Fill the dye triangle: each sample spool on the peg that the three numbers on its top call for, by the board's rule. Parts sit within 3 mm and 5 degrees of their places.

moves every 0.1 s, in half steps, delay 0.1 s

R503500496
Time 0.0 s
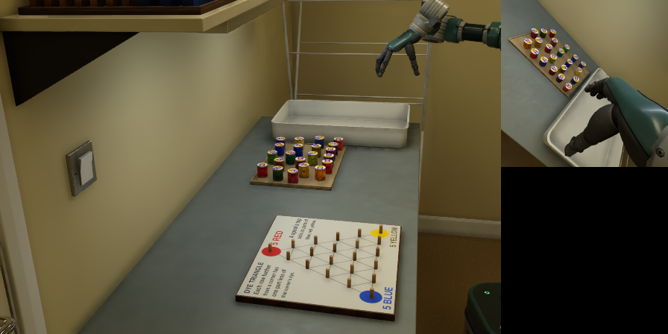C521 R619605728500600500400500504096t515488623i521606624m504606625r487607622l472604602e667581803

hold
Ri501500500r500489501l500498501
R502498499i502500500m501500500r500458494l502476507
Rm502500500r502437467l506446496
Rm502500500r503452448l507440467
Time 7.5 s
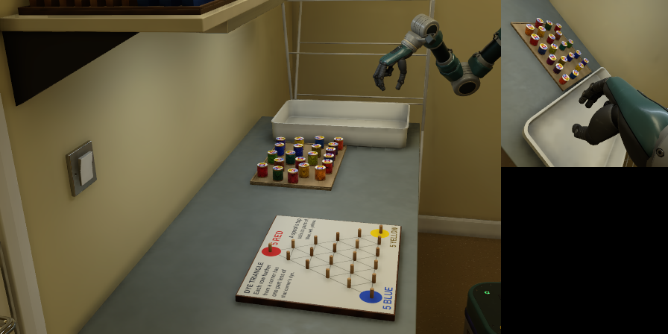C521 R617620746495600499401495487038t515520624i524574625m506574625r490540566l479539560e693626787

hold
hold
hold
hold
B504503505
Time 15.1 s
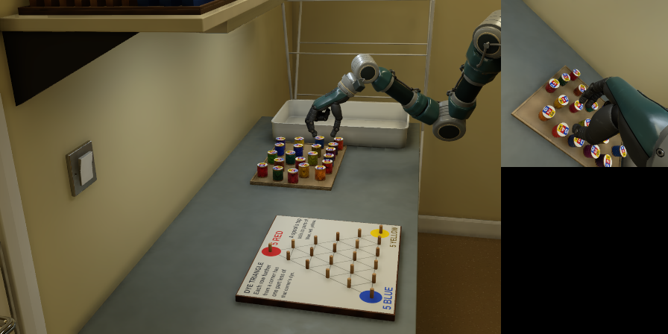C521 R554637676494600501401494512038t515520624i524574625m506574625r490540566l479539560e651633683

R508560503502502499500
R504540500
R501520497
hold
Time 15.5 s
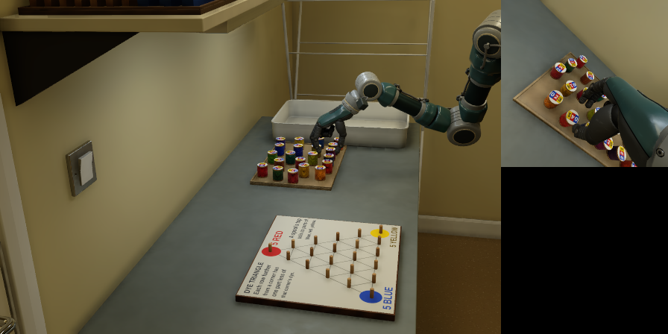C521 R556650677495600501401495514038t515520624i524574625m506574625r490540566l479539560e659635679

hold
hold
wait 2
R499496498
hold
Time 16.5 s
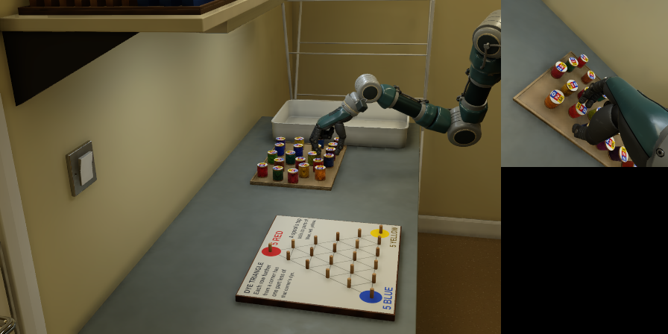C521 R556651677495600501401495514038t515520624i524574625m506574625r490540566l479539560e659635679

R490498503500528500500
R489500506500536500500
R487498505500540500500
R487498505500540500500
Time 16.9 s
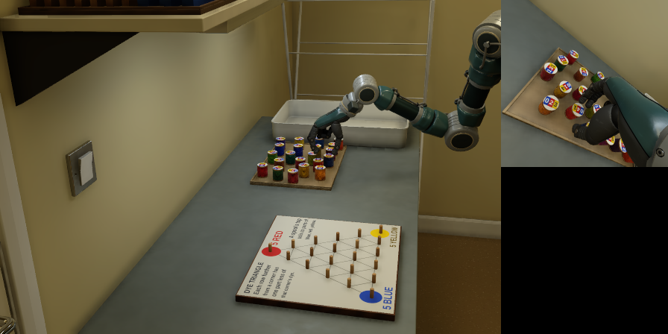C521 R554650678495600502406495534038t515520624i524574625m506574625r490540566l479539560e655637675

R488498506503540501500
R488500506502540499500
R489500506500540500500
R490498503500538500500
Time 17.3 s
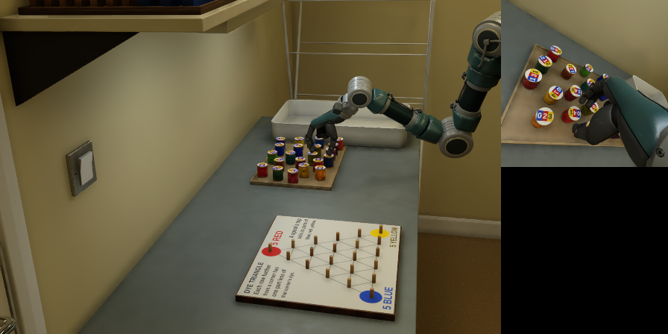C521 R551650680496600503419495559038t515520624i524574625m506574625r490540566l479539560e649640667

R495498503502532499500
R496496502503524501500
R498498501500514500500
hold
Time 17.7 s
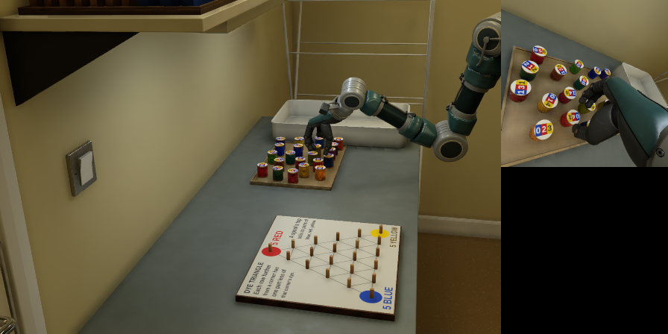C521 R549650680496600504433494574038t515520624i524574625m506574625r490540566l479539560e643641662

R503498501500500500500
hold
hold
hold
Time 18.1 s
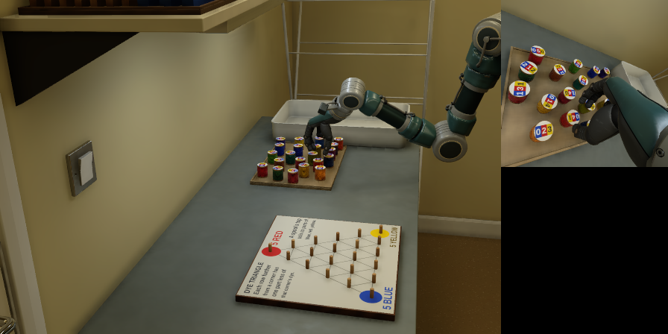C521 R549650681497600504433495574038t515520624i524574625m506574625r490540566l479539560e642641661

R502500499
hold
R504502500
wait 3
R500514500e503498505
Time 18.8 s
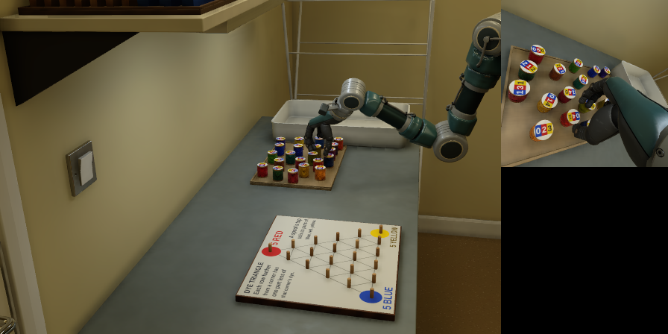C521 R550651681497600504433495574038t515520624i524574625m506574625r490540566l479539560e643641661

R500530500e509500504
R500538500
R502536499
R502526499
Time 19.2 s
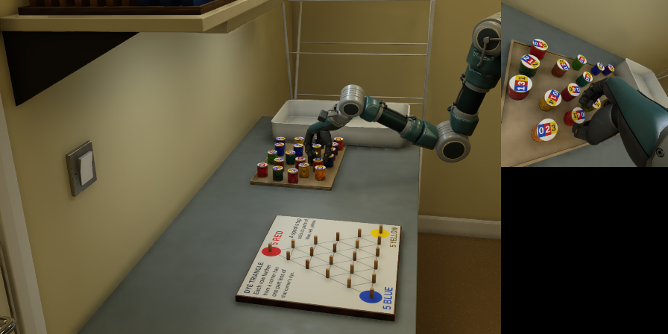C521 R549656681497600504433495574038t515520624i524574625m506574625r490540566l479539560e645641662

R504518498
R502508499
hold
hold
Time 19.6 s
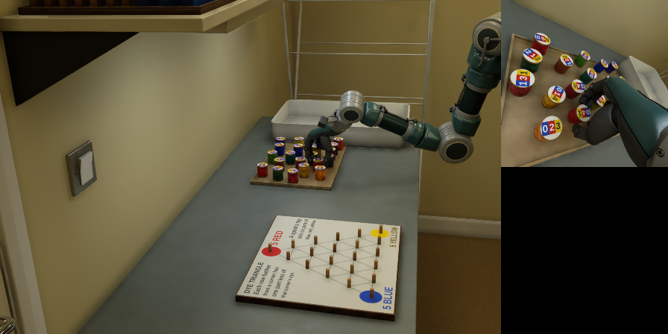C521 R549660681497600504433495574038t515520624i524574625m506574625r490540566l479539560e646642661

hold
hold
hold
R502496499
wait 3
Rt500505500i500494500m500495500
R502500499500498500500t500511500i500489500m500489500
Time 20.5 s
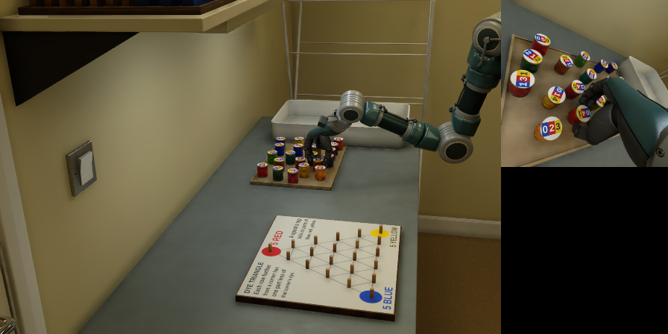C521 R549660681497600504433495574038t515520624i524574625m506573625r490540566l479539560e646642661

Rt500506500i500494500m500494500
R503498501500498500500t500504499i500499499m500499499r500500499l500500499
R504500500500498500500t501509498i499498499m500498498r500500497l500500497
R502496499t501513496i499495498m500495497
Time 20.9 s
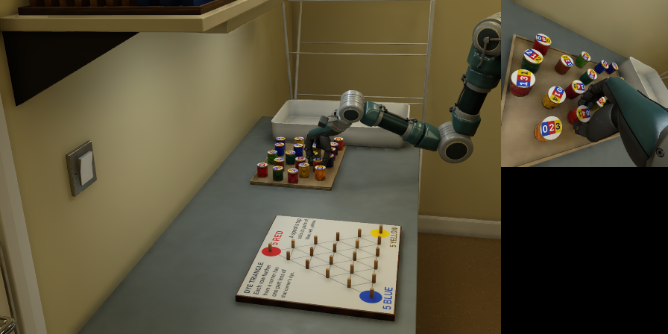C521 R549660681497600504432495573027t515526624i524567625m506568625r490540566l479539559e646641661

R502480499500498500500t501512497m500494498r500500497l501500497
R501456497500496500500t501512497i499493498m500493498r500500497
R501430493500486500500t500507498i500496499m500495499r500500497l500500498
R499414480500474500500r500500497l500500498
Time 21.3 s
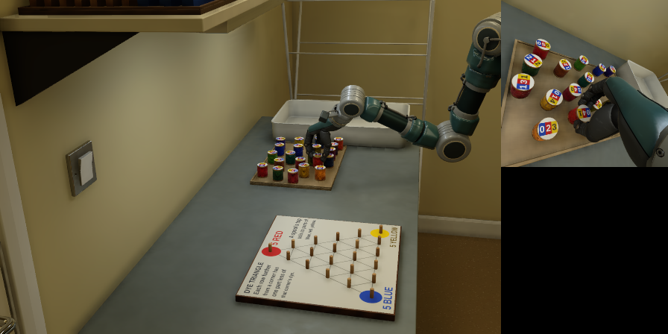C521 R549654680497600504431495572025t515527624i523567625m506568625r490540562l479539556e645641662

R490424446500468500500r500500497l500500498e468486521
R481450411500466500500t500508499l500501498
R474476385500466500500r500501498l500501498
R473490379500466500500t500509498l500501498
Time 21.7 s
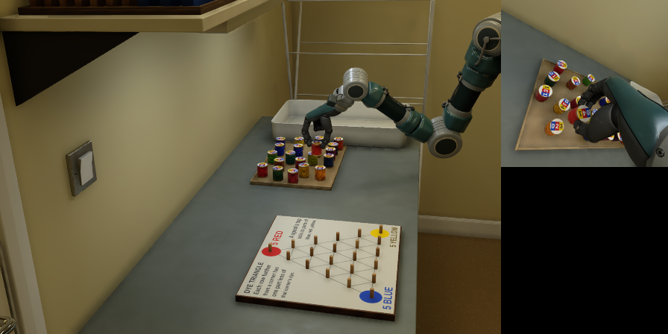C521 R546642668496600503417495555025t515527624i524567625m506568625r491540559l479540553e639639665

R475498378498464501500
R476500380498464501500t501511497i499495499m500494498r499501499l500501499
R476500380498466501500t501512497
R474500380500466500500t501513497i499494499m500493498r499501499e461492473
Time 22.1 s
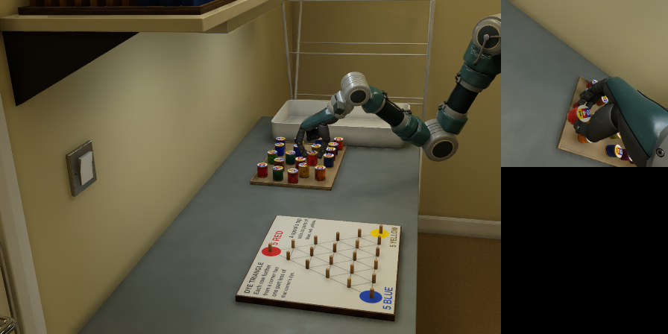C521 R541641644495600502406495533025t515527624i524567625m506568625r490541557l478541551e633639659

R474498380498466501500r500501499
R475498382498466501500
R476498380498466501500r500501499
R476498380500466500500
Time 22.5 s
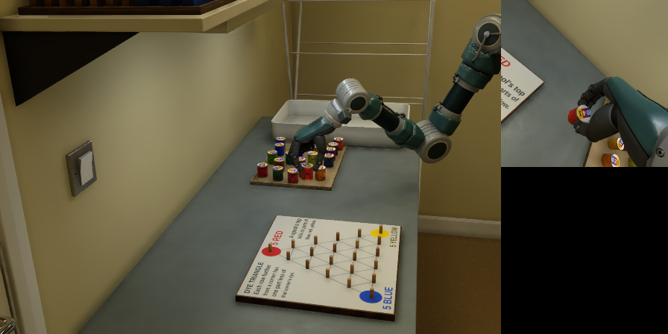C521 R536641620495600501401495511025t515527624i524567625m506568625r490542556l478542551e626637652

R474498380500464500500
R474498380498466501500
R474498380498466501500
R477498381498466501500
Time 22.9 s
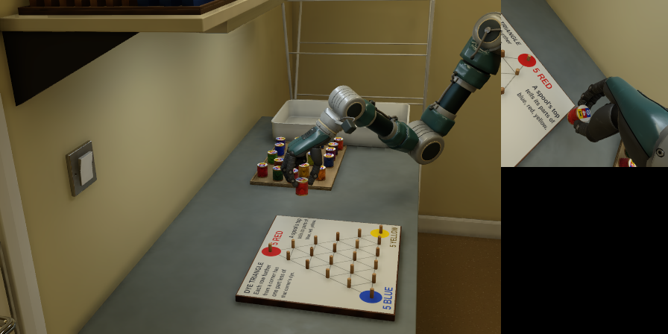C521 R530641595495600500401495487025t515527624i524567625m506568625r490543556l478542551e617634642

R476498380498464501500
R475498382498466501500
R477498390498466501500
R481500406498466501500
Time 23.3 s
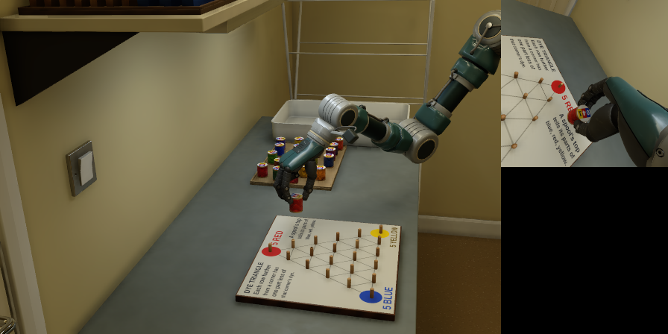C521 R525641572495600499407495464025t515527624i524567625m506568625r490543556l478542551e609628631

R487502430498472501500
R492504454498480501500
R500502478498490501500
R502500495498496501500t501509498i500496499m499495498
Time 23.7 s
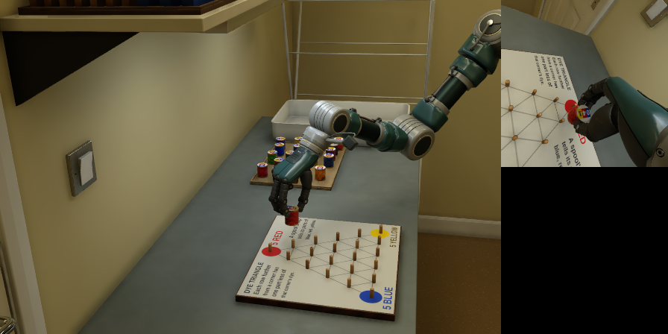C521 R522642558496600498415495448025t515527624i524567625m506568625r490543556l478542551e604623623

R503498501
hold
Rm500495499
R504508500
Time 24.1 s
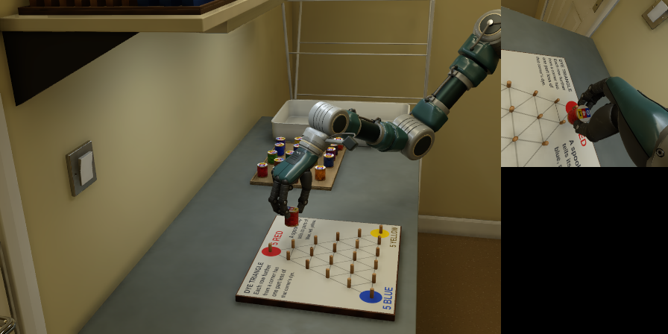C521 R522642558495600497415495447025t515527624i524566625m506568625r490543556l478542551e604623623

R507528501
R509542500
R507544501
R504538500
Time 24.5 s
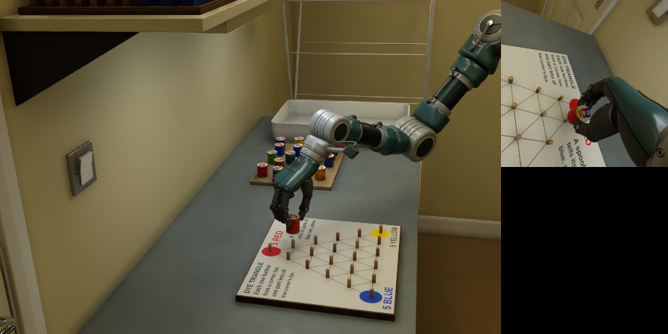C521 R523648558495600497415495447025t515527624i524567625m506568625r490543556l478542551e606624623

R503534501
R502528499
R504526500
R504520500
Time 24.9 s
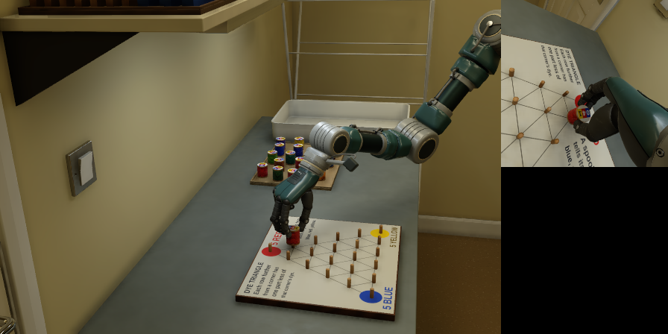C521 R522655558495600497415495447025t515527624i524567625m506568625r490543556l478542551e607626624

R504514500
R502508499
hold
hold
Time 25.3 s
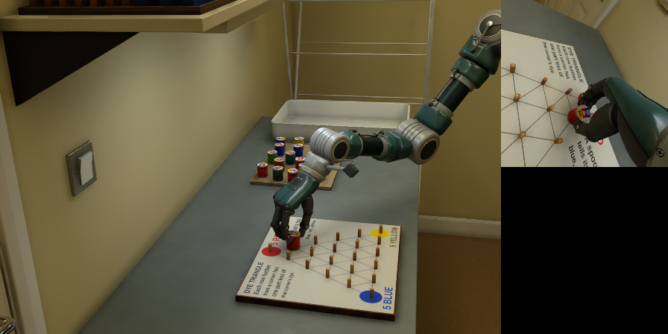C521 R523658558495600497415495447025t515527624i524567625m506568625r490543556l478542551e608627624

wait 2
Rt501507499i499497500m500496499
R503500501500502500500t500502500i500499500m500499500
Rt500499500i500501500m500501500
R503496501500502500500t500499500m500501500
R503480501t500498500i500502500m500502500
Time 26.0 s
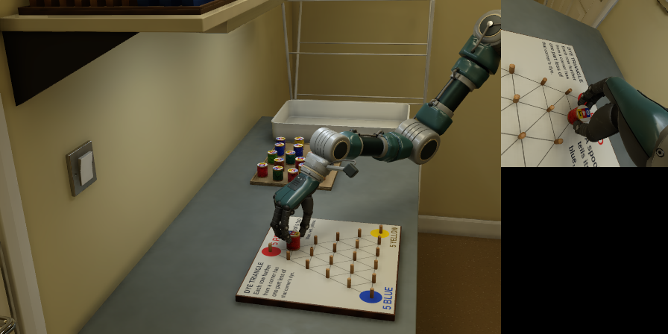C521 R523658558496600497415495448027t515526624i524568625m506569626r490543556l478542551e608627624

R503460505t500498500i500503500m500503500
R505438527501502502500t500496500i500505500m500504500r500499501l500499501
R508430554500504500500t500496500r500497503l501498503
R509432579500504500500r500498506l501498505
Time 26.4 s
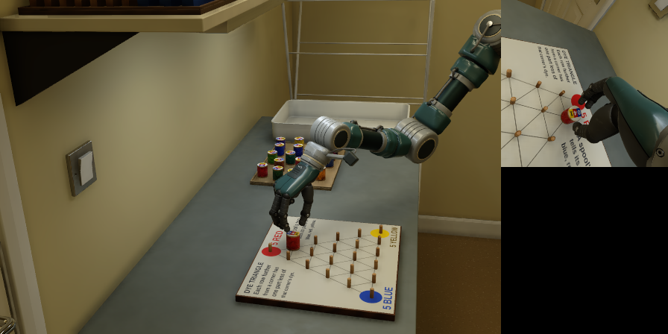C521 R523650561495600498414495449035t515522624i524572625m506573626r490542557l478541552e607626625

R508442595500504500500l500500504
R509452601500504500500r500500503l500500503
R510458603500506500500r500500502
R511464605r500500502l500500502
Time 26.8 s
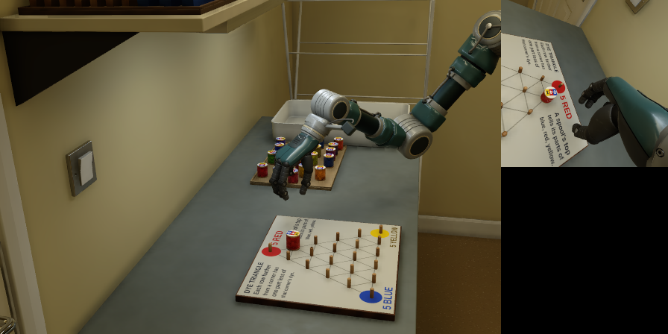C521 R524639580495600497413494452037t515521624i524573625m506573626r490540562l478540557e607627636

R510470607502504499500r500500502
R510478610502504499500r500500502l500500502
R510484610500504500500r500500502
R510494612500504500500
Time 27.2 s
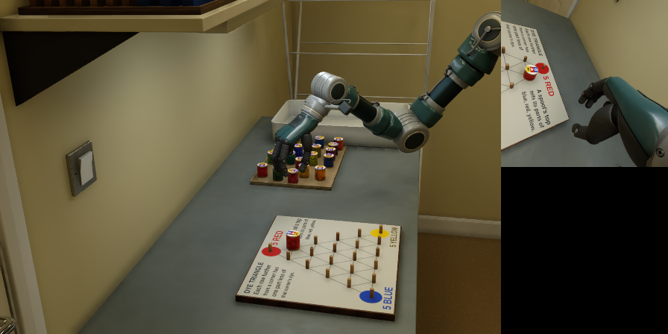C521 R525633602495600498411494455038t515520624i524573625m506573626r490540565l478540559e609628650

R510502612500504500500l501500501
R511512609502504499500
R510518607502504499500
R510526607500506500500
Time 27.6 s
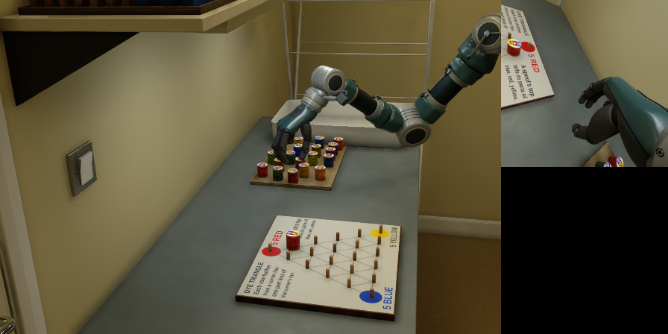C521 R527634624495600498410494457038t515520624i524573625m506573626r490540566l479539560e615628663

R510532607
R511538605500504500500e540506533
R511542600502504499500
R510542589502506499500
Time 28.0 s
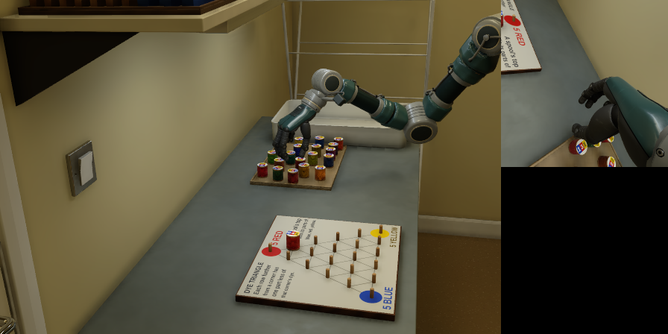C521 R528641645495600498409494460038t515520624i524573625m506573626r490540566l479539560e623629672

R508540577
R506534555500504500500
R504526534
R503514514
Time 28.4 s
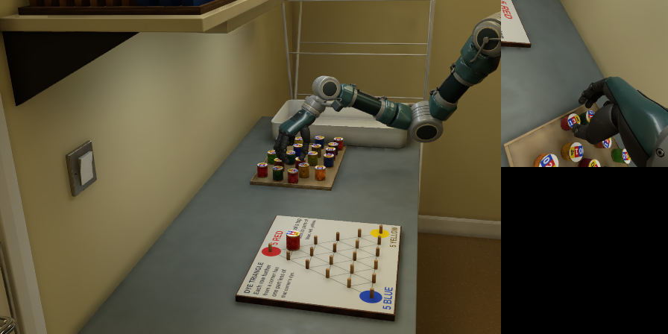C521 R529649659495600498407495462038t515520624i524573625m506573626r490540566l479539560e629630676

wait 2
R504498498
hold
R504508498
R503524501
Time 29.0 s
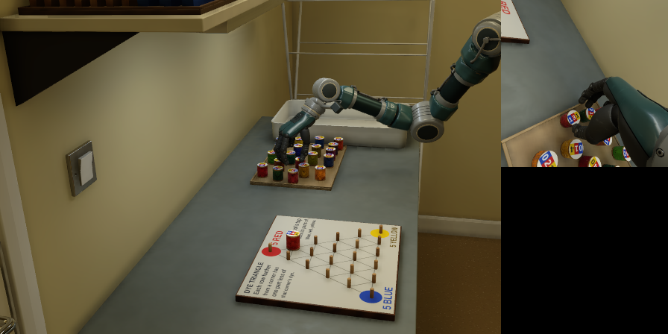C521 R529650660495600498407495463038t515520624i524573625m506573626r490540566l479539560e630630677

R503536501
R503538501
R502532499
R502524499
